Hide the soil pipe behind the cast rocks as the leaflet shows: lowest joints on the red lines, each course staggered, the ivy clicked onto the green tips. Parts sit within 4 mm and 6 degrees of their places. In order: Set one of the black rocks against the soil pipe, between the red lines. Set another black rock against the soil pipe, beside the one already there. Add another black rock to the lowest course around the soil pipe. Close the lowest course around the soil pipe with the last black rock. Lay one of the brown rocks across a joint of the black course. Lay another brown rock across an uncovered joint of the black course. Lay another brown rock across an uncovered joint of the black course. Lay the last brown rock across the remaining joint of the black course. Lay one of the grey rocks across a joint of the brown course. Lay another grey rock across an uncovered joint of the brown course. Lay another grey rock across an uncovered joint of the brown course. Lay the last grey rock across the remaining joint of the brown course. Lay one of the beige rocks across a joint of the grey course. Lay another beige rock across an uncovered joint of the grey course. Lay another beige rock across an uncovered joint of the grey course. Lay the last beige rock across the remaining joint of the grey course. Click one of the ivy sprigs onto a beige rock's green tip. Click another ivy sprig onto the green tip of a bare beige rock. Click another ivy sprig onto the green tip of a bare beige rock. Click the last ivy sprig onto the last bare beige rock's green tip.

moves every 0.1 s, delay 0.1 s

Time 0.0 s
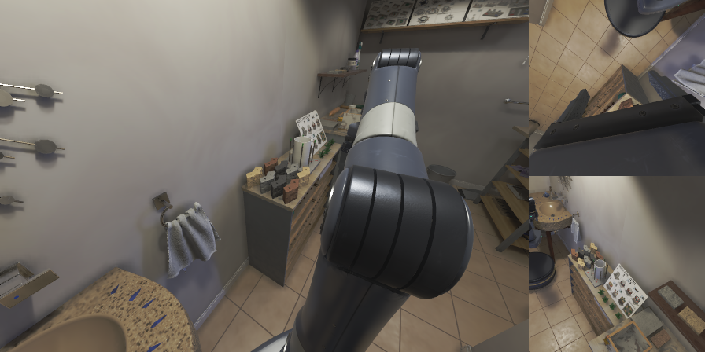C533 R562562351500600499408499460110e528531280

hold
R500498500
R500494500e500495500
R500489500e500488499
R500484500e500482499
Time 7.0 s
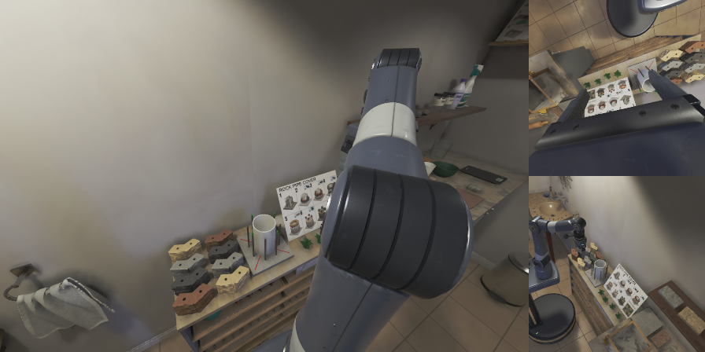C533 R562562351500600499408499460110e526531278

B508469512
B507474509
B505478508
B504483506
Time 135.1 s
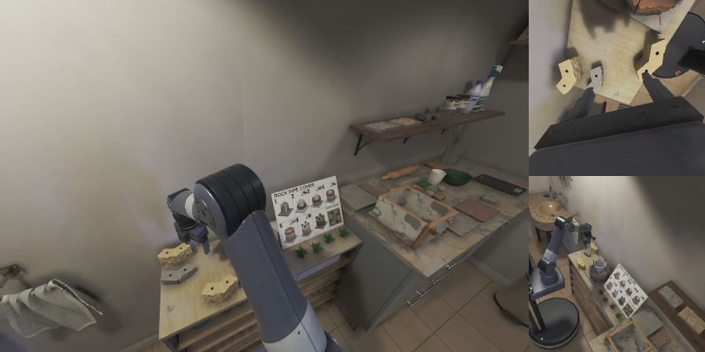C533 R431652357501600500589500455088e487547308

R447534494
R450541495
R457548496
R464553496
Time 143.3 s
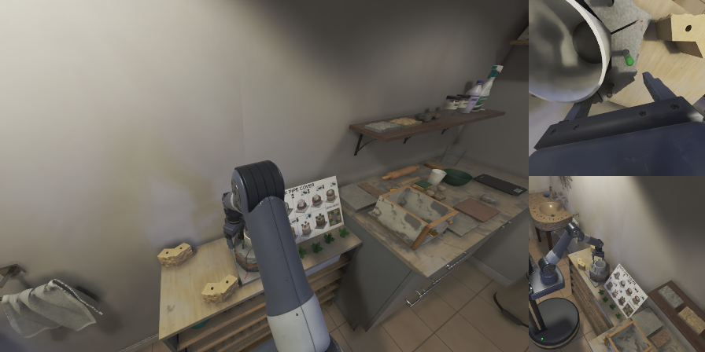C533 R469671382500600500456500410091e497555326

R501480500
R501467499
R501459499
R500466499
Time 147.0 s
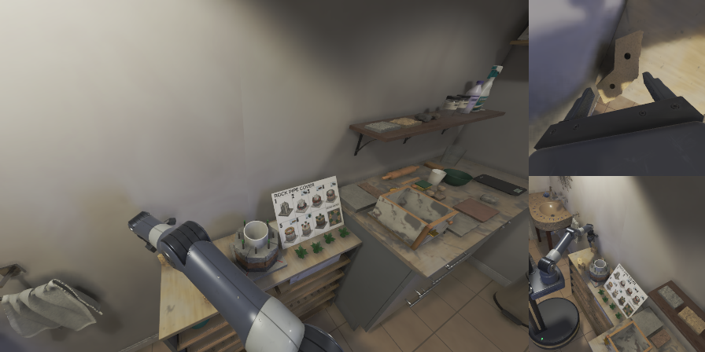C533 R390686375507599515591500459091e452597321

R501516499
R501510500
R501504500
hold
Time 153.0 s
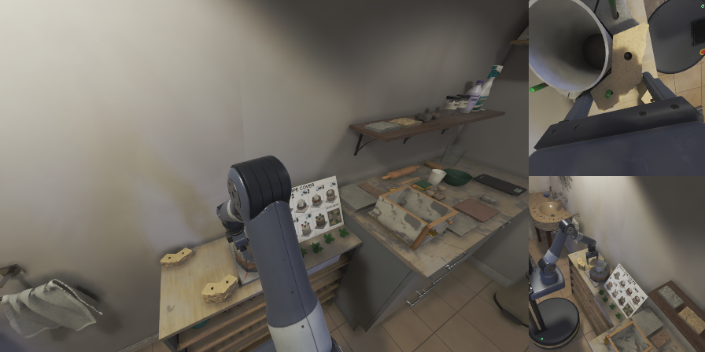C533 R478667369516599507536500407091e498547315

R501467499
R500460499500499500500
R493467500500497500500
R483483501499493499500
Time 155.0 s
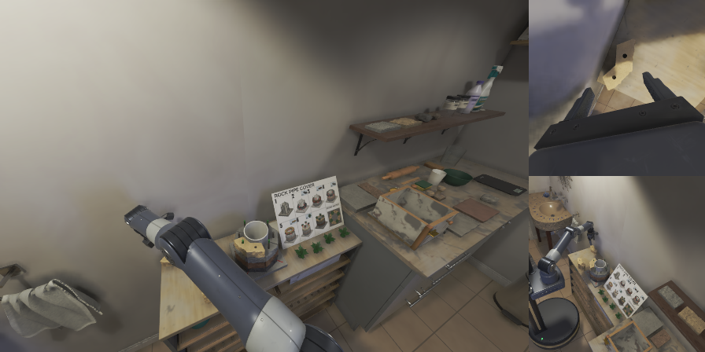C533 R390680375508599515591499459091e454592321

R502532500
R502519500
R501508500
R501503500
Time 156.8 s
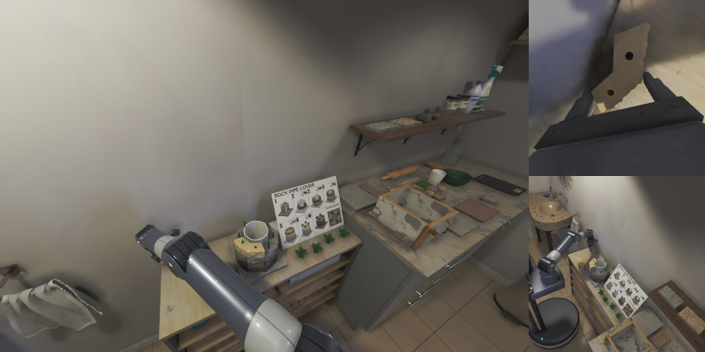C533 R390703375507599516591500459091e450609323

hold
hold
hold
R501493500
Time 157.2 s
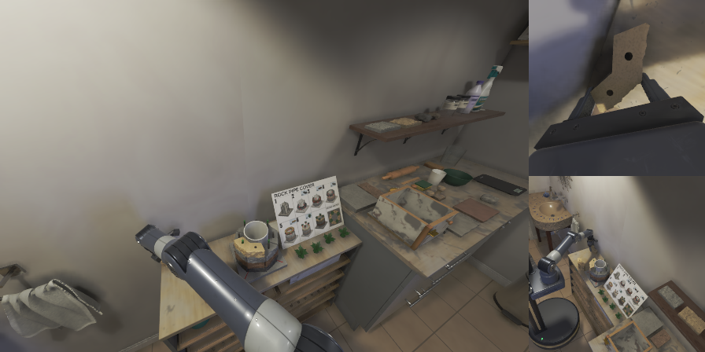C533 R390703375508599515591500459080e450609323

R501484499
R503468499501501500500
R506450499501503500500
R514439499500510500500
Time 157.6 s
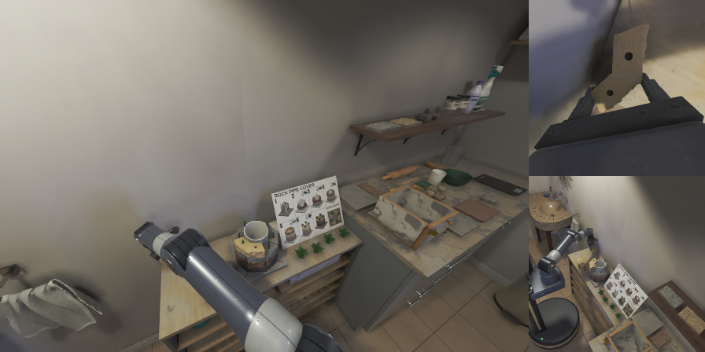C533 R391697374507598516591500458080e451603322

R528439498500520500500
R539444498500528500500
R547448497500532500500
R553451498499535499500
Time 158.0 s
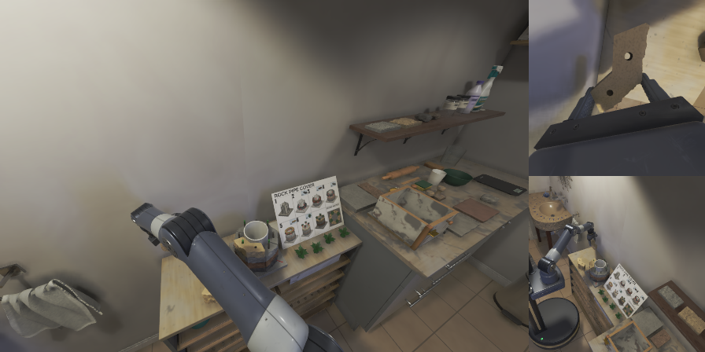C533 R401672374511599514576501436080e459582320

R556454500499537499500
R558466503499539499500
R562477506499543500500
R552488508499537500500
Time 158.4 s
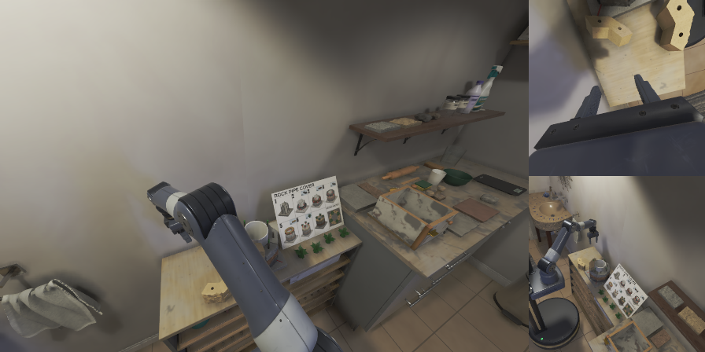C533 R424653375516599506531501405063e473563319

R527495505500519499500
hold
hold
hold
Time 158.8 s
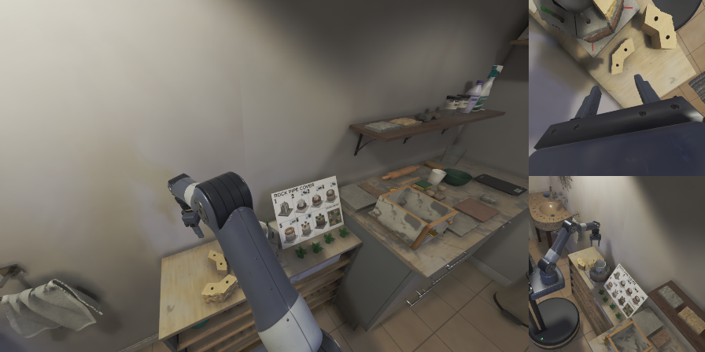C533 R437649377517599500497500400063e480558320

hold
R502497499500508501526
R503496499500519503500
R505504499501534505500
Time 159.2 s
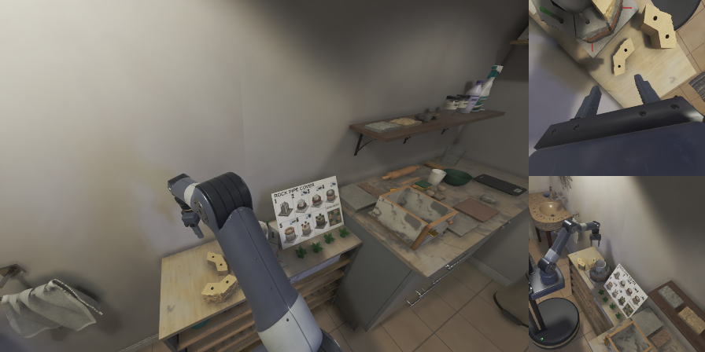C533 R437649377517599499493500400067e480558320

R507516499502546506500
R508532500503553506500
R508545501505555506500
R507556502505551505500
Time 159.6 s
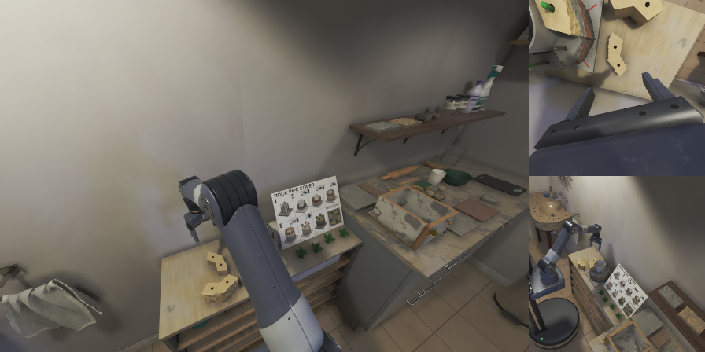C533 R439656377507600495435500424089e483558322

R506560502505543503500
R504557501503527501500
R503550499502513501500
R502534499501505501500
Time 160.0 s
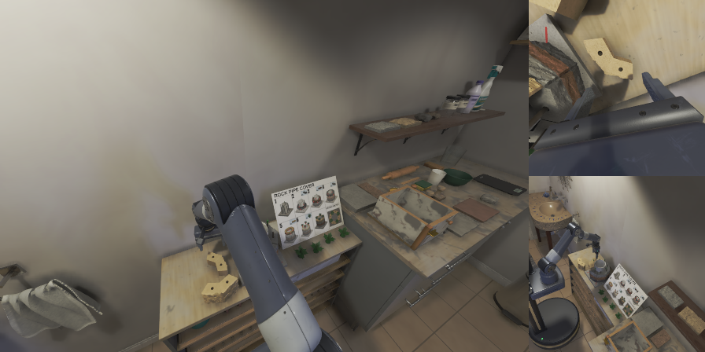C533 R441682378501600499403501477089e480567329

R501520499
R501509500
R501502500
R501500500
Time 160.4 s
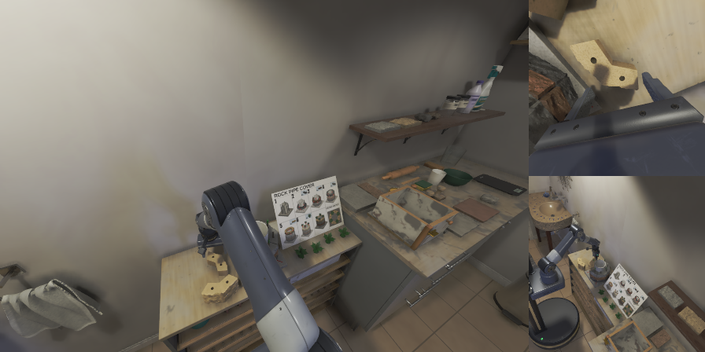C533 R441693378500600500402500482089e478572332

hold
R501499499
hold
hold
hold
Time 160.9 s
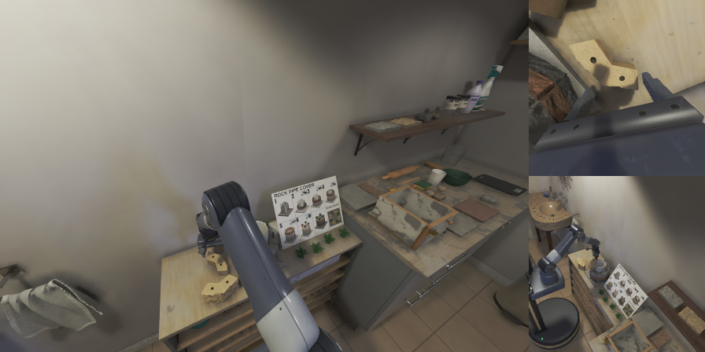C533 R441693378500600500402500482089e478573332

R500499499
hold
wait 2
R500504499
R499509498
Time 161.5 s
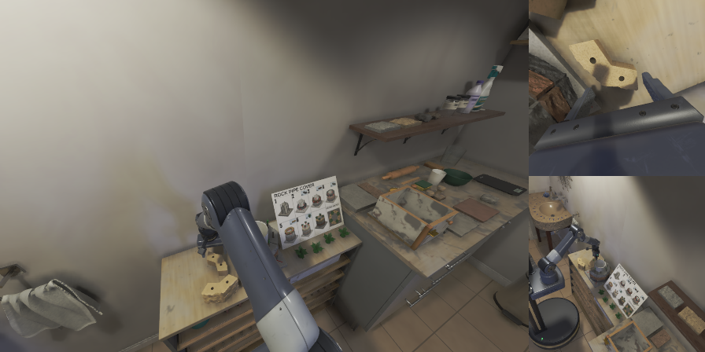C533 R441693378500600500402500482089e478573332

R499514499
R500517500
R501515499
R501510499
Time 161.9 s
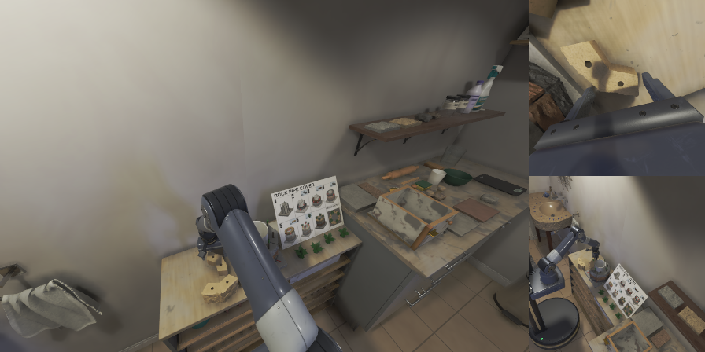C533 R440699378500600500402500482089e476577334

hold
hold
hold
R502499499500500500472
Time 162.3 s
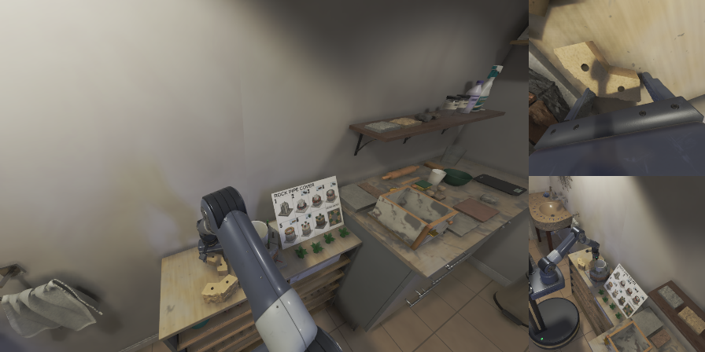C533 R440702377500600500402500482089e475579335

hold
hold
hold
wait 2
R500494500
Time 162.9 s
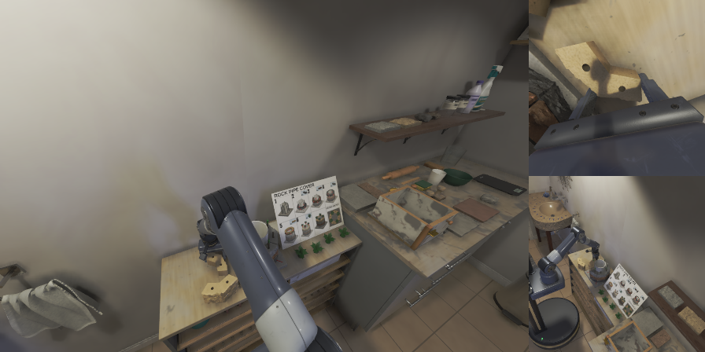C533 R441702377500600500402500482078e475578335

R500484500
R501468499
R501449499
R504438500500502500500
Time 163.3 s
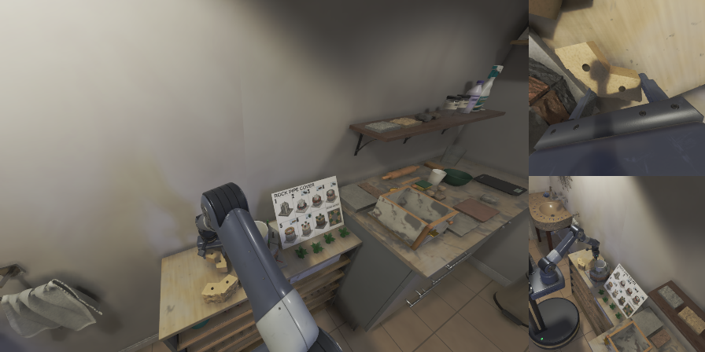C533 R441693377500600500402500482078e477574332

R508434500500505500500
R518435501500512500500
R530439502500521500500
R543447503499529500500
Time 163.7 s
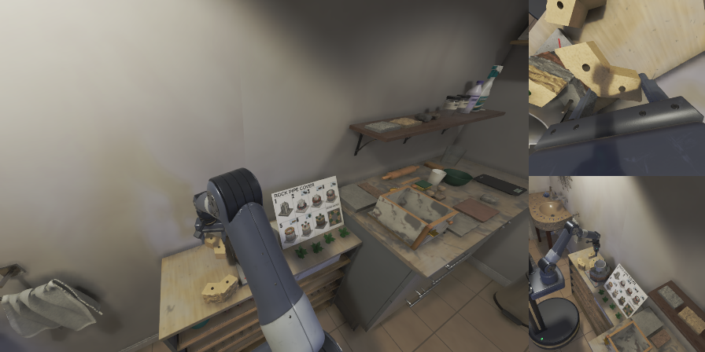C533 R446665378500600501400500495078e486558323

R553454505499535500500
R560466505500539500500
R566480505500542500500
R570491506499542500500
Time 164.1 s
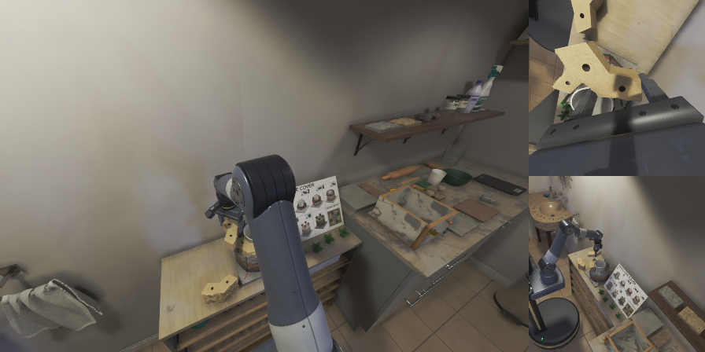C533 R469648380499600501412499547078e500546316

R571496506499539500500
R566498505500529499500
R564499505500519499500
R551501504500508500500
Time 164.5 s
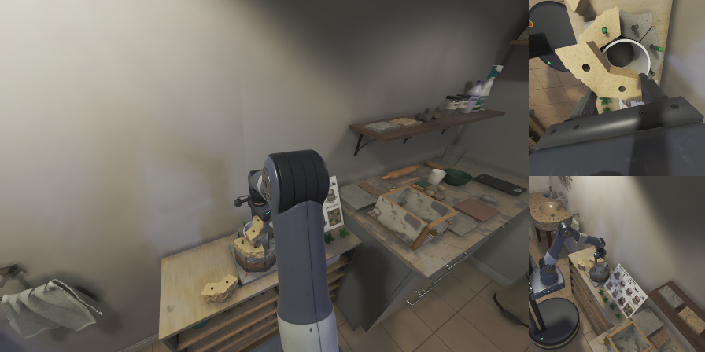C533 R498647383500600500446500584078e513542313

R535504503500503500500
R518505501
R507504500
hold
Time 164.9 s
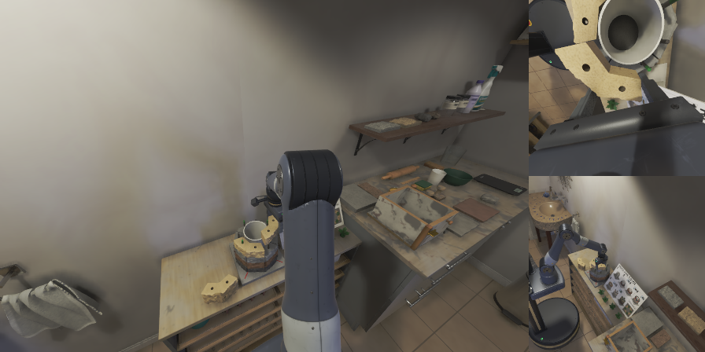C533 R511649384500600500451500587078e519542314

R500500499
hold
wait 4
R499499499
hold
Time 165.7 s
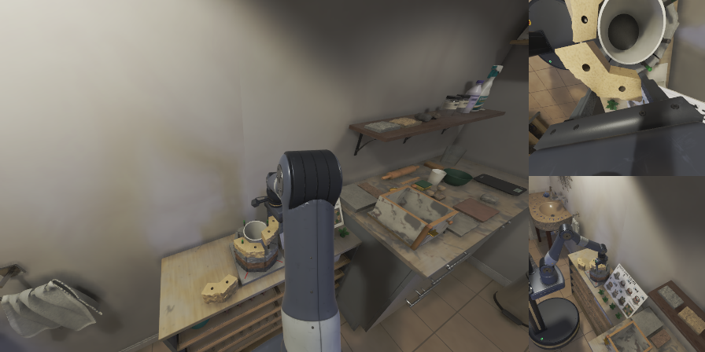C533 R511650384500600501450500587078e519542315

hold
hold
R501501499
R502505499
R501509499
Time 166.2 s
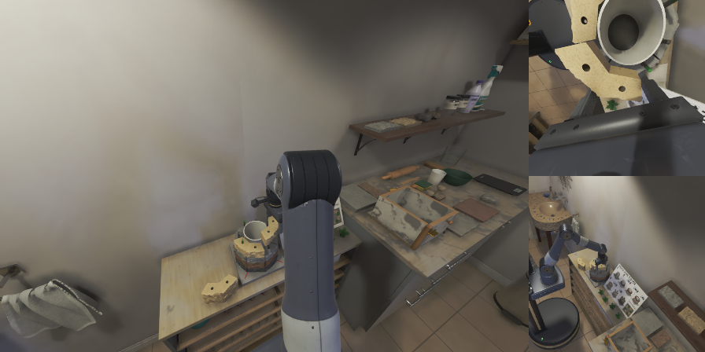C533 R511651384500600501450500587078e519542315

R500512499
R500514499
R501514499
R501514499
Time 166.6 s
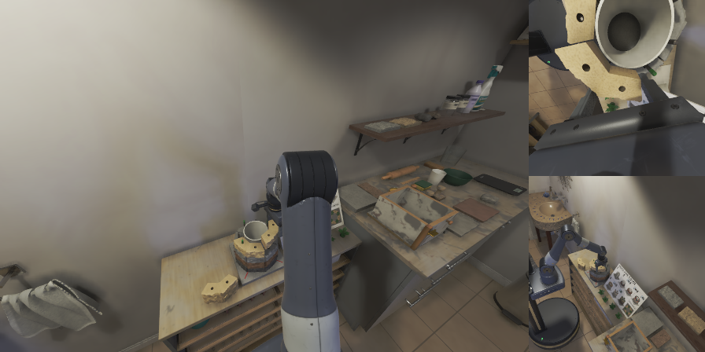C533 R511657384500600500450500587078e519544318

R501516499
R501516498
R501513498
R501509499499500500500
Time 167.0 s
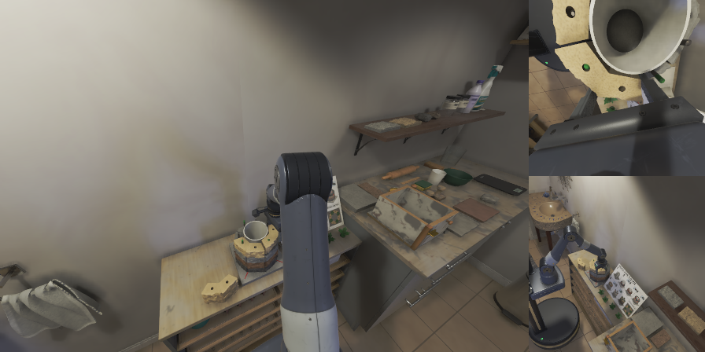C533 R511664384500600500451500587078e519547322

R501505499
R501502499
hold
hold
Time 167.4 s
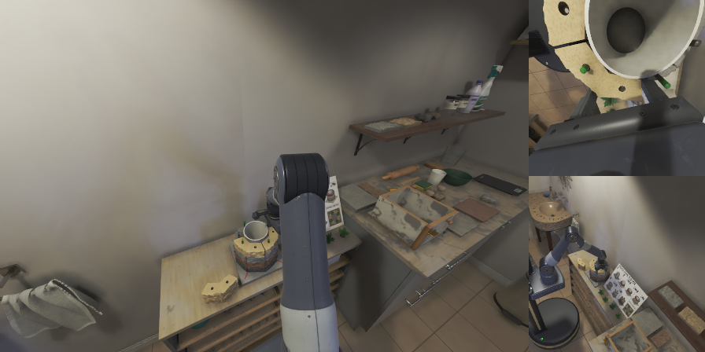C533 R512667384500600500451500587078e519548324

R501500499501500500514
R501499500501500500511
hold
hold
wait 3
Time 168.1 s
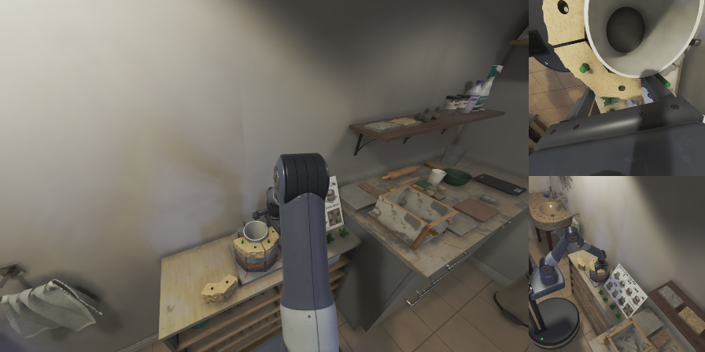C533 R512667384500600500451500587089e518548324

hold
hold
R500491499
R500481499
R500469499
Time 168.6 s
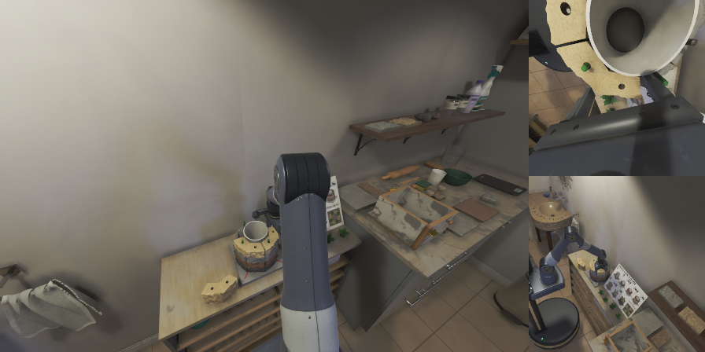C533 R512665384500600500451500587089e519548323

R500462499
R496471496500503500500
R491485491499507500500
R480495481499513500500
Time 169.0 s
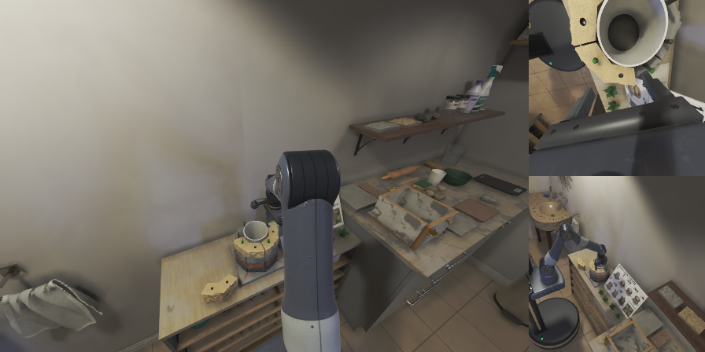C533 R510652383500600500454500589089e519543316

R468498472500520501500
R459499464500525501500
R455500459500528500500
R452504457500528500500
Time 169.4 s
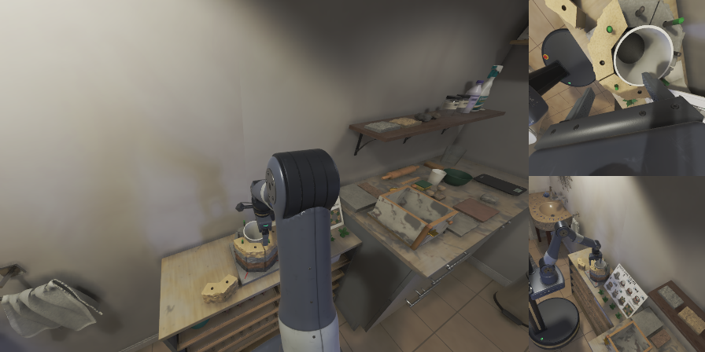C533 R495651370500600500484500599089e515539308

R453509457500527501500
R455518459500522501500
R457528462499516501500
R462539467499510501500
